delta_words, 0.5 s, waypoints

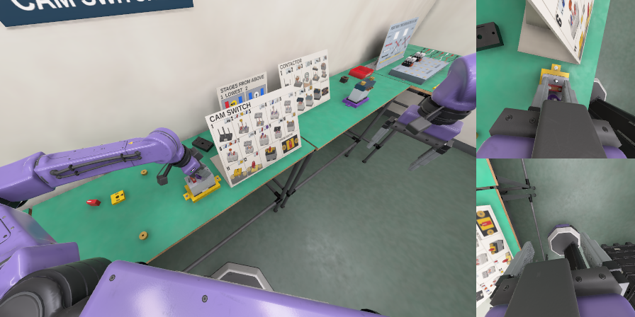R 426 330 289, 0 100 0, 65 0 -76, 94. L -125 484 340, 35 90 26, 59 1 -81, 29. Base. Camera 588, 0 77 63, 100 0 0

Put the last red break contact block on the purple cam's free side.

L down 3 away 1 close 29 B500500500
